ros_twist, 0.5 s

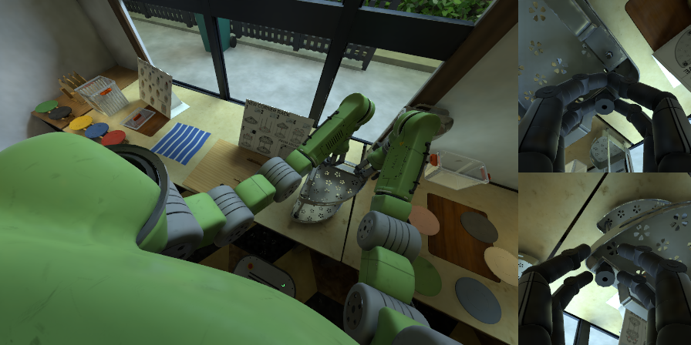R 601 -190 319, 0 0 -100, -66 75 0, 29, tips 18 -22 147, 18 22 147, -18 22 147, -18 -23 147. L 601 -31 319, 0 1 -100, 68 74 1, 0, tips 18 8 143, 18 -4 141, -18 -17 146, -18 17 146. Base. Camera 98 30 903, 47 24 -85, 45 -89 0

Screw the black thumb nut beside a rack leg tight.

right_twist: {linear: {x: 0.024, y: -0.011, z: 0.000}, angular: {x: -0.01, y: 0.00, z: 1.59}}
right_gripper: {position: 0.029}
right_thumb: {thumb_x: 0.000, thumb_y: 0.000, thumb_z: 0.000}
right_index: {index_x: 0.000, index_y: 0.000, index_z: 0.000}
right_middle: {middle_x: 0.000, middle_y: 0.000, middle_z: 0.000}
right_ring: {ring_x: 0.000, ring_y: 0.000, ring_z: 0.000}
left_twist: {linear: {x: 0.024, y: 0.011, z: 0.001}, angular: {x: -0.01, y: 0.00, z: -1.60}}
left_gripper: {position: 0.000}
left_thumb: {thumb_x: 0.000, thumb_y: 0.002, thumb_z: 0.003}
left_index: {index_x: 0.000, index_y: -0.002, index_z: 0.004}
left_middle: {middle_x: 0.000, middle_y: -0.008, middle_z: 0.004}
left_ring: {ring_x: 0.000, ring_y: 0.008, ring_z: 0.005}
cmd_vel: {linear: {x: 0.000, y: 0.000}, angular: {z: 0.000}}
